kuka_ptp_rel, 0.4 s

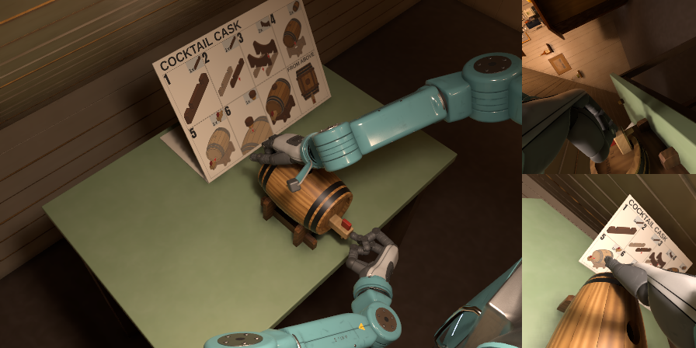R joints 74 12 -93 80 30 -75 90, 567 -34 873, 4 0 -100, 98 -18 4, 0, tips 64 95 80, 23 82 105, 5 86 111. L joints 62 22 -125 106 -55 -54 40, 382 -45 840, 92 -23 -31, 23 97 -6, 0, tips 22 -44 80, 17 -47 124, 6 -43 74. Torso joints 336. Base. Camera 143 437 1705, 44 -42 -80, -68 -73 1

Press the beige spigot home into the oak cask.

R: PTP_REL {A1 0.51, A2 -0.52, A3 0.58, A4 -2.06, A5 0.77, A6 0.95, A7 -1.51}
R: SET_index({index_x -0.5, index_y -1.2, index_z -1.1})
R: SET_middle({middle_x -0.7, middle_y -1.3, middle_z 0.0})
L: PTP_REL {A1 -0.90, A2 -0.16, A3 -0.06, A4 0.71, A5 -0.02, A6 -0.94, A7 -1.15}
